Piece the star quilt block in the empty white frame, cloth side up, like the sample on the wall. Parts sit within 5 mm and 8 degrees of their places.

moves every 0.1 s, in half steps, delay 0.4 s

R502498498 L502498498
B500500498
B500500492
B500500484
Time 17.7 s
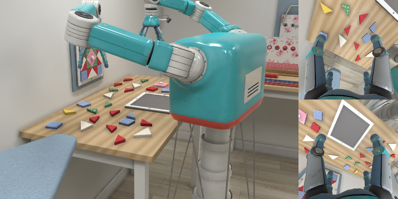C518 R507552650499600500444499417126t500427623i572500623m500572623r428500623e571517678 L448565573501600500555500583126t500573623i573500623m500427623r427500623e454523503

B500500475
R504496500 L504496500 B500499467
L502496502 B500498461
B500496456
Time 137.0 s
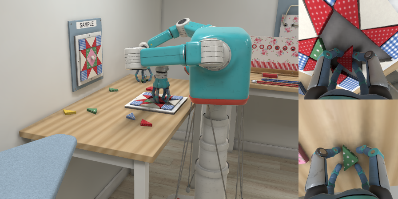C518 R494630762500600500480500598053t500467623i533500623m500533623r467500623e559544758 L521628644500600501548499588029t500519621i523500622m500477622r481500621e492560579

Rt500510495i486500493m500485493r514500493 L500490502490500481500t500507500i505500499m500495499r492500500
Rt500518490i474500486m500474486r526500486 L500488504487500476500t500507501i505500500m500495500r492500501
Rt500521488i469500482m500469482r530500482 L500486504484502470500t500506501i503500500m500497500
Rt500521488i468500480m500467480r529500482 L499488506482502468500i501500501r496500501
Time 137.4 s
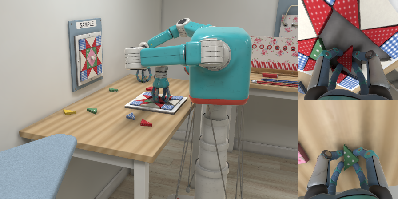C518 R494629762500600500480500598034t500478624i524500624m500525624r476500624e559544758 L521627644504600497547500588035t500522622i526500623m500474623r479500622e493561580

Ri467500479m500465478 L501490508482502468500
R502490500i466500479m500466480 L508492499487502476500
R502480498i466501478m501466479r527501483 L516494484495500489500t500501500
R502470498t500518490i466501478m501466479r527501483 L522496472
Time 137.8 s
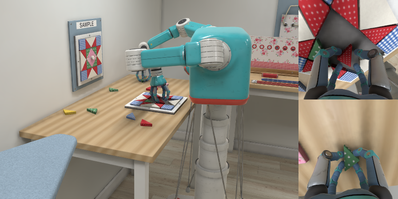C518 R494629762500600500480500598028t500482621i523500622m500524623r482500621e559544758 L521625645527595485548500588046t500529623i530500623m500470623r471500623e495563583

R502464498 L524498469
R502468496i466501478m501466479r526501483 L526498469
R503476490i466502479m501466479r526502483 L528498467
R506482467500504500500i466502479m502466479r526502483 L524498471
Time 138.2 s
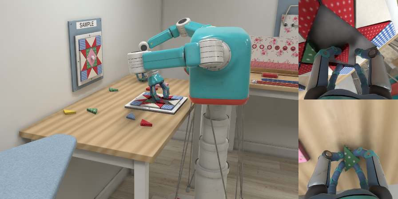C518 R494627762500600500480500598028t500483621i523500622m500524623r482500621e560542758 L523624643538590479549500587047t500530623i530500623m500470623r470500623e495565583

R514484439500510500500i466502479m502466479r526502483 L521498478
R519484416500514500500i466502479m502466479r526502483 L514498486
R521484398500516500500i467502479m502466479r526502484 L509498493
R522484388500516500500i467503479m502466479r526503484e489480493 L502492498500500502500
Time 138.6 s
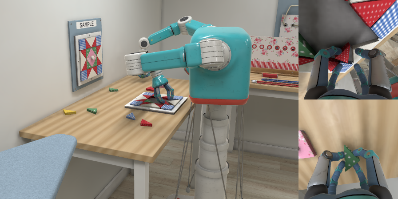C518 R495621760500600500481500598028t500483621i523500622m500524623r482500621e562539759 L529624636537590480549500587048t500531623i530500623m500470623r470500623e493566577

R522486386500516500500t501517491i466503479m503466479r526503484e479484489 L500484500503500506500
R522490388500518500500i466503479m503466479r526503484 L497480496508500517500
R522492388500518500500i467503479m503466479r526503484 L496480487515498526500
R522492388500518500500t501517491i467503480m503466479r525503484 L490480467516494532500
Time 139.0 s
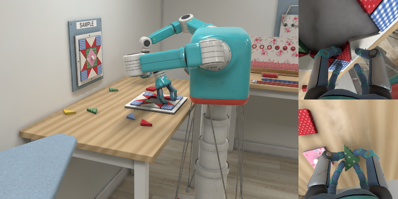C518 R498618740500600500491500600028t500483621i523500622m500524623r482500621e562536758 L531624634537590479549500587048t500531623i530500623m500470623r470500623e492566576

R522496388500518500500t501516491i468503480m503467479r525504485 L477484439516488534500
R522498388500518500500t501516491i468504480m503467479r524504485 L464490413516484532500
R522500388500518500500t501515492i469504481m503468480r523504486e431504455 L457492396515480528500
R520504388500518500500t501515492i469504481m504468480r523504486 L452496387508478519500
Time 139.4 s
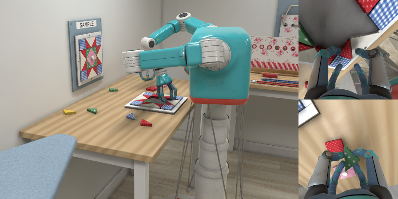C518 R503617715500600501504499600028t500483621i523500622m500524623r482500622e555535755 L530620632523596487547500588048t500531623i530500623m500470623r470500623e489559571

R522506388500518500500t501515492i469504481m504468480r523504486 L450498387503478506500
R522508388500516500500t501515492i469504481m504468480r522504487 L449502389500478500500
R522510388498516500500t501514492i469504481m504468480r522504487 L450508387498478500500
R519510396500516500500t501514492i469504481m504468480r522505487 L453512395498480500500
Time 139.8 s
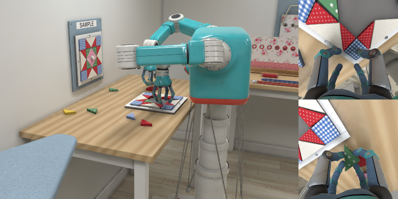C518 R507617690500600501517499599028t500482621i523500622m500524623r482500622e540537746 L521619612501600500535500594048t500531623i530500623m500470623r470500623e486553546

R517510411500514500500t501514492i469504481m504468480r522505487e447520421 L459512410500482500500
R514508437498510500500t501514492i468504480m504468480r522505487e466510445 L472508436500488500500
R508504465498506502500t501515493i468504480m504467480r522505487 L484504464498494502500
R504502486500504500500t501515492i467504479m504467479r522505487 L494502487498496502500
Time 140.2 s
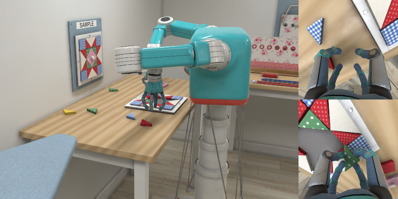C518 R512620662500600501530499595028t500482621i523500622m500524623r482500622e524542729 L508621585500600500517500599048t500531623i530500623m500470623r470500623e493551516

R500498496t501515492i467505479m504467479r522505487
Rt501515492i468505480m505467479r522505487 L500498498
Rt501514493i468505481m505467480r521505488
Rt501514493i469505480m505468480r521505488 Lt500501500i502500500m500499500r498500500
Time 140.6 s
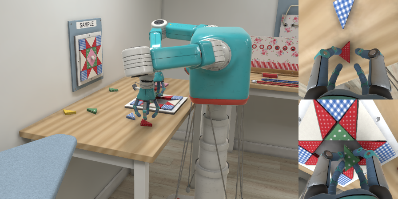C518 R514622653500600500535500594028t500482622i523500622m500524623r482500622e519544721 L503622576500600500511500599048t500531623i530500623m500470623r470500623e498549506

R502504500t501513493i469505481m505468480r520506489 L502506500t500503500i503500500m500497500r497500500
R504514499500500502500t501513493i469505481m505468480r520506489 L500520500i503500500r497500500
R504518499t501513493i469505481m505468480r520506489 L500528498500500498500
R502520498t501513493i469505481m505468480r520506489 L500530498
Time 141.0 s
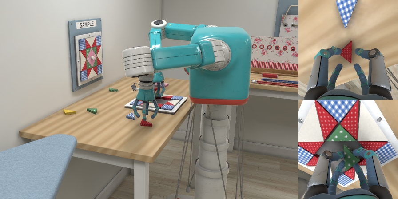C518 R514622653500600500536499593028t500482622i523500622m500524623r482500622e518544720 L503623575500600500510500599048t500531623i530500623m500470623r470500623e498549506

R500516498t501513493i469505481m505468480r519506489 L502524500
R502508500t501513493i469505481m505468480r519506489 L502514502
R502502500t501513494i469506481m506468481r519506490
Rt501513494i469506481m506468480r519506490 L502500498
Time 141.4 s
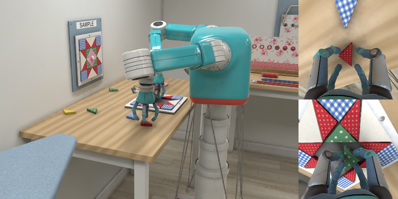C518 R514625653500600500536500593028t500482622i523500622m500524622r482500622e518547720 L503628575501600500510500599053t500533623i533500623m500467623r467500623e498553506

Rt501513494i469506481m506468480r519506490
Rt501513494i469506481m506469480r519507490
Rt501512494i470504482m504470481r518505491
Rt501506497i485503493m503484493r509503496 Lt500492500i491500500m500508500r509500500
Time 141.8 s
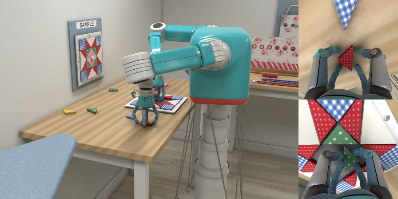C518 R514628652500600500536500593029t500482622i523500622m500524622r482500622e518548720 L503630575500600500510500599053t500534623i533500623m500467623r467500623e498555507

Rt500500499i500500501m500500501r501500500 L502496500t500489500i488500500m500511500r511500500
R502496500504500502500t500498500i501500500m500501500r498500500 Lt500489500i488500500m500511500r512500500
R502494500507500505500t500497500i502500500m500502500r497500500 L500496500t500499500i498500500m500502500r502500500
R502492498513500506500t500496500i503500499m500502499r496500500 Lt500493497i489500496m500511496r511500496
R502490498519498508500t500491500i507500499m500506499r491500500 Lt500484492i477500488m500523488r523500488
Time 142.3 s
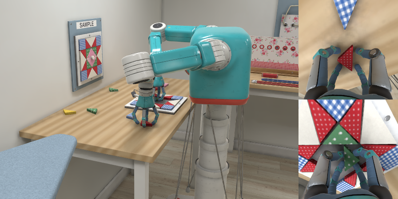C518 R514628653499600501536500593031t500481622i525500623m500526623r481500622e518548720 L503630575500600500510500599038t500526623i526500623m500474623r474500623e498555507

R500490500525498511500t500491501m500507500r491500501 Lt500477487i467500479m500533480r533500479
R502490502531498514500t500494501i503500501m500504501 Lt500480489r529500482
R499492508525498513500i500500501m500500501 Lt500483491i467500479m500533479
R494496515511500507500t500499500 Lm500532481r526500484
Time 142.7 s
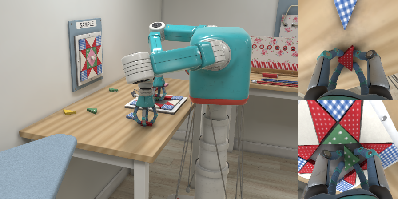C518 R514626653494599512535490593042t500474622i530500623m500529622r475500622e516546714 L503630575501600500510500599030t500520621i523500623m500476622r480500621e498554507

R491498523 L502490500r526499484
R489498527 L502480500i467499479m501532481r526499484
R491498523 L502470498
R494498519 L502466500i467499478m501532480r526499483e500476498
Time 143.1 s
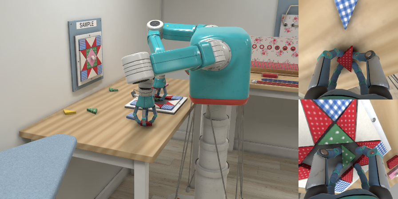C518 R513625655487596526536480591048t500470623i531500623m500531623r470500623e513543706 L503630575501600500510500599029t500518620i523500622m500476622r482500621e498554507

R494498513 L502468500i467499478m501532480r526498483e500476500
R497498508 L502478500i467498478m501532480r526498483e500484498
R500492502498500498500 L500488498i467498479m502532481r525498484
R502482496496500498500 Li467498478m502532480r525498484
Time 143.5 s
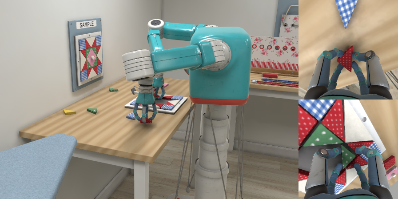C518 R511625660487596526536480591048t500469623i531500623m500531623r470500623e515542711 L503625575500600500510500599029t500518620i523500622m500476622r482500621e498551506

R500476498490502497500 L503496504500502500500i467498478m502532480r525498484
R496476503481508494500 L505496509500506500500i467498478m502532480r525497484
R482480516475526493500 L509492525500516500500t500484492i467497479m502532480r525497484
R464482530474546495500 L512490548500530500500i467497478m502533480r525497484
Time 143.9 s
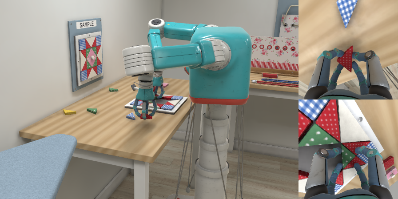C518 R510624661488596525536481591048t500469623i531500623m500531623r470500623e515541713 L503622575501600500510500599029t500518621i523500622m500476622r482500621e499548506

R445484539476564495500 L518488567500542502500i467497478m503533480r525497484
R434488548480578496500e534504553 L522486579500550502500i467497478m503533480r525497484
R431490554488586499500e524500533 L524486586500556500500i467497478m503533479r525497484
R431492554496588500500 L523488588500556500500i466497477m503533479r525496484
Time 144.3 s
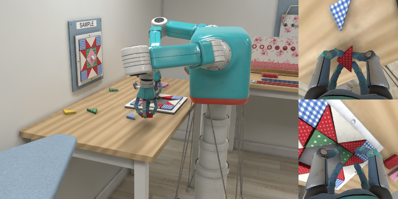C518 R506620664495599510552494585048t500469623i531500623m500531623r470500623e521540725 L505621581501600500523500597029t500519621i523500622m500476622r482500621e495549512

R429492552500586500500 L526492586500556500500i466497478m503533480r525496485
R429494552500586502500 L526494586500556500500i466496478m503533480r525496485e486498599
R429498552502586502500 L525496588500554500500t501485492i466496478m503533480r525496485e492494598
R429500552502586500500 L525498588502554500500i466496477m503533479r524496485
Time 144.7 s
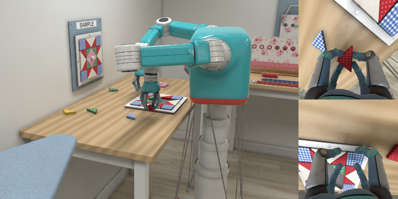C518 R489618677500600500596500530048t500469623i531500623m500531623r470500623e527541733 L510619602500600500564500577029t500519621i523500622m500476622r482500621e487550532

R429502552502586500500 L526502586502556500500i466496477m503533479r524496485
R429504552502586500500 L524502586500556500500t501485492i466496477m503533479r524496485
R431506552500586500500 L524504586500556500500t501485492i466496477m503533479r524496485
R431508552500586502500 L524508586500556500500t501485492i466496477m504533479r524496485
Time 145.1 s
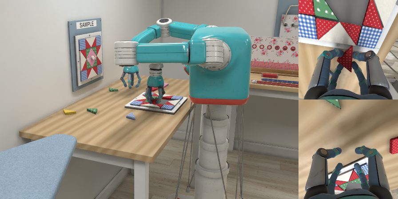C518 R473618689500600500593500464048t500469623i531500623m500531623r470500623e526543733 L515619621500600500590500543029t500519621i523500622m500476622r482500621e486550555

R436508548502580502500 L522510579500552500500t501485492i466496477m504533479r524495485
R442508541502570500500 L520508569502544500500t501485492i466496477m504533479r524495485
R458506529502550500500 L516506548502532500500i466496477m504533479r524495486
R478502515502528502500 L509502527500518500500t501486493i466496477m504533479r523495486
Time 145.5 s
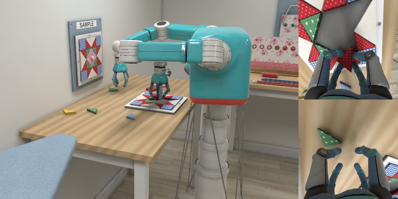C518 R457620700500600500552500414048t500469623i531500623m500531623r470500623e522547728 L520621640500600499600500502029t500519621i523500622m500476622r481500621e490552574

R493498507 L505500511500508500500t501486493i466496477m504533479r523495486
R500496504500502500500 Lt501486493i466495477m504533479r523495486
Lt501486493i466495476m504533479r523495486
L500498500t501486493i466495476m504533479r523495486
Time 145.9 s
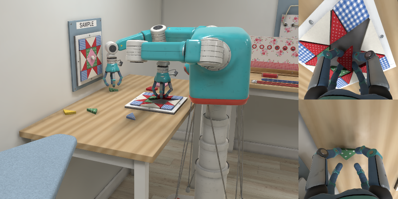C518 R449622706500600500521500402048t500469623i531500623m500531623r470500623e518551721 L523622650501600499598499481029t500519621i523500622m500476622r481500621e494553585

Lt501486493i466495477m504533479r523495486
Rt500499500i501500500m500501500r499500500 Lt501486493i467495478m504533479r523494487
R500506496t500497500i503500500m500503500r497500500 L504502499500498502500t501486493i467495478m504533479r523494487
R501520494500502502500 L506512499502496502500t501486493i467495478m505533479r522494487
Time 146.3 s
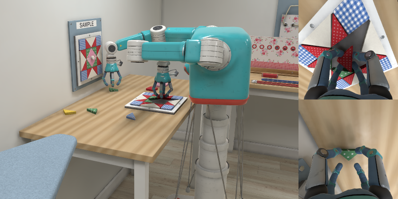C518 R449622706501600500521500402048t500469623i531500623m500531623r470500623e518551720 L523622650501600500598499481029t500519621i523500622m500476622r481500621e494553585

R502530496 L504520499502496500500t501486493i466495477m505533479r522494487
R502530498 L502520500500498500500t501486493i466495477m505533479r522494487
R500522498r499500500 L502516500t501487493i466495477m505533478r522494487
R502512500 L502510498t501487493i466495477m505533478r522494487
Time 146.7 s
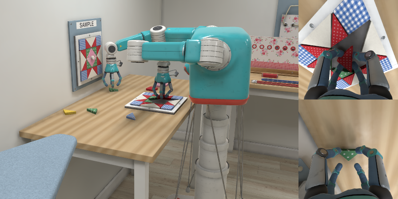C518 R449625705500600500520500402053t500467623i533500623m500533623r467500623e518553720 L523624650500600500598500483029t500519621i523500622m500476622r481500621e495554586

R502506500 Lt501487493i466495477m505533478r522494487
L502498500t501487493i466494477m505533478r522494487
Lt501487494i466494477m505533479r522494488
Lt501487494i466494477m505533479r522493488
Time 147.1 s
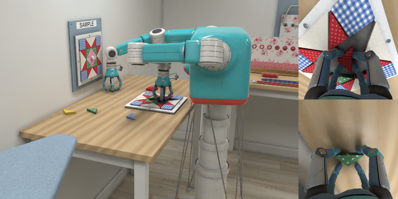C518 R449629705500600500520500402054t500466623i534500623m500534623r467500623e518556719 L523628650500600500599500483029t500519621i523500622m500477622r481500621e495557586

Ri499500500m500499500r501500500 Lt501488494i467496478m504532480r521495488
R502500500t500509500i490500500m500490500r509500500 Lt500494497i483498492m502517492r511497495
R502496500t500511500i488500500m500488500r512500500 L500496500500500498500t500500499i500500501m500500501r501500500
Rt500512500i487500500m500487500r512500500 L500496500499500496500t500501500i501500500m500499500r499500500
Rt500503499i494500498m500494498r506500498 L500494500499500492500t500503500i502500500m500498500r497500500
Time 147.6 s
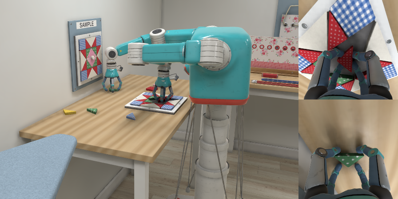C518 R449629705500600500520500402054t500466623i534500623m500534623r467500623e518556718 L523628650500600500599500483029t500519621i523500622m500477622r481500621e495557586

Rt500511495i483500492m500483492r517500492 L500492500498500486500t500504500i502500499m500498499r496500500
Rt500519490i472500484m500471483r528500484 L498490498497502479500t500507501i504500500m500496500r492500501
Rt500522488i468500480m500467479r532500480 L496488498495502473500t500507501i505500500m500495500r491500501
Rt500519489i472500482r533500479 L495488495494502467500m500497501r493500501
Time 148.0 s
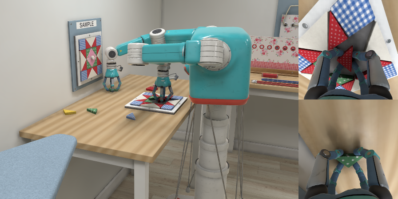C518 R449629705500600500520500402034t500477623i524500624m500524624r476500624e518556719 L523627650503600500598497483034t500521621i526500623m500474623r480500622e495557585

Rt500517490i473500483 L495488495493502463500t500503501i502500500
L495488493493502463500t500502501
R502490500i474501484m499467480 L504492497495502473500
R502478500 L520496500498500488500
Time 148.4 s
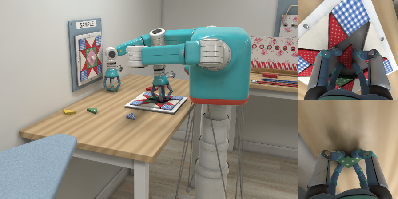C518 R449629705500600500520500402028t500482621i519500621m500524623r477500622e518556719 L523626649523597496596476482045t500529622i530500623m500470623r471500623e494561582

R502468498 L534496504
R502464498i474501484m499467480r533501479 L541498507
R502468500i474501484m499467479r533501479 L543498507
R502478500t500516491i474502484m498467479r533502479 L541498507
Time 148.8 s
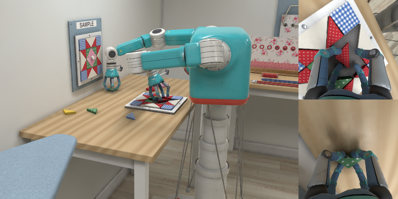C518 R449628705500600500520500402029t500482621i519500621m500524623r477500622e518555719 L523624648542590492589457482048t500530623i531500623m500469623r470500623e495565582

R502488500i474502484m498467479r533502478 L537498507
Ri474502484m498467479r533502478 L530498504
Ri474502484m498467479r533502478 L520498502
Ri474502484m498467479r533502479 L512498501
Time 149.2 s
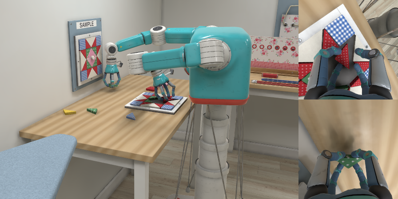C518 R449622705500600500520500402029t500481621i519500621m500524623r477500622e518551720 L532624650542590492589457483048t500531623i531500623m500469623r470500623e496566585

R502496498500498500500i474503484m497467479r533502479 L504492500501500504500
R507494495500494500500i474503484m497467479r533503478 L500484500501500508500
R518492486500484500500i474503484m497467479r533503478 L494478497502498518500
R531490478500470500500i474503484m497467478r534503478 L491478495504494529500
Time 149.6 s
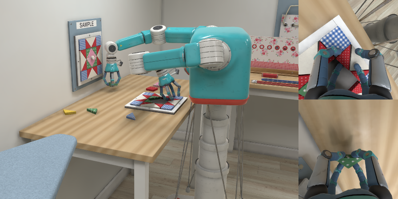C518 R449621705500600500520500402029t500481621i519500621m500524623r477500622e518551720 L537624651542590492589457483048t500531623i531500623m500469623r470500623e497566586

R544488469500456500500i475503484m497467478r534503478 L471480486503484537500
R551486462500448500500i475503484m497467478r534503478 L445484473501470538500
R556488459500444500500t499516492i475503485m497467479r533503478e517476526 L420488464500456536500
R556490459500444500500t499516492i475503485m497467479r533503478e515478522 L401490457500444530500
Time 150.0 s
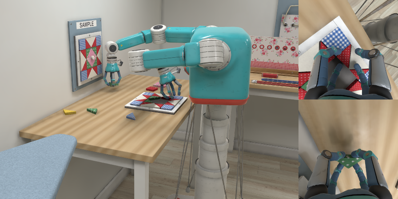C518 R452621703500600500529500404029t500481621i519500621m500524623r477500622e520549723 L536621651532594494593467483048t500531623i531500623m500469623r470500623e496560586

R556490459498444500500t499516492i475504485m497467479r534503478e516480520 L391490454501440520500
R556490459498442500500t499516491i475504485m496467478r534503477e514486518 L387488454501440508500
R556490459500442500500t499516491i475504485m496467478r534503477 L387490454500440502500
R558494459500444500500i476504486m496467479r534503478 L387494454498440500500
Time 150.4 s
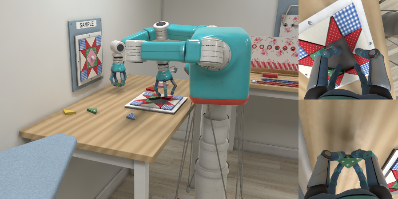C518 R463619695500600501565501424029t500481621i519500621m500523622r477500622e524544729 L521619645506600499599494509048t500531623i531500623m500469623r470500623e491550578

R555494461500444500500t499516492i476504486m496467479r534504478 L387498454498440500500
R556494459500444498500t499516492i476504486m496467479r534504478 L387500454500440500500
R556496457500444498500t499516492i476504486m496466478r534504477 L387502454500440502500
R556498459498442500500t499516492i476504486m496466478r534504477 L387506454500440502500
